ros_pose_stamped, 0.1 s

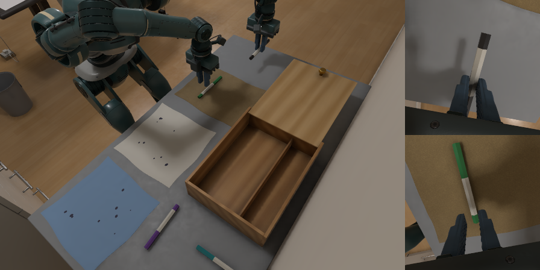R 422 45 63, 0 0 -100, 100 -5 0, 19. L 502 310 77, -1 1 -100, -100 1 1, 12. Base. Camera 897 -526 739, -40 44 -80, 80 60 -6
right_pose: {position: {x: 0.4217, y: 0.0447, z: 0.0634}, orientation: {x: -0.724, y: -0.690, z: 0.001, w: 0.001}}
right_gripper: {position: 0.0193}
left_pose: {position: {x: 0.5023, y: 0.3104, z: 0.0772}, orientation: {x: -0.705, y: 0.709, z: 0.006, w: 0.001}}
left_gripper: {position: 0.0123}
base: {forward: 0.0000, left: 0.0000, turn_left: 0.000}

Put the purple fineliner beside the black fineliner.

right_pose: {position: {x: 0.4192, y: -0.0054, z: 0.0780}, orientation: {x: -0.723, y: -0.691, z: 0.001, w: 0.002}}
left_pose: {position: {x: 0.4867, y: 0.2745, z: 0.0751}, orientation: {x: -0.703, y: 0.711, z: 0.004, w: -0.001}}
left_gripper: {position: 0.0088}
base: {forward: -0.0002, left: 0.0002, turn_left: 0.000}
